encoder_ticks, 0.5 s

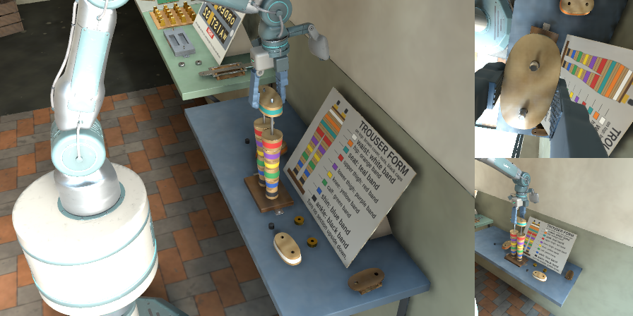R joints 7 14 100 0 62 88, 543 -60 317, 8 -1 -100, 99 -9 8, 58. Torso joints 109. Base. Camera -8 -1138 1041, 29 74 -60, 92 -39 -4
2125,2205,3182,2049,2753,3052,58,109,0,0,2048

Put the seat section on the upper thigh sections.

2126,2247,3251,2049,2644,3057,49,109,0,0,2048
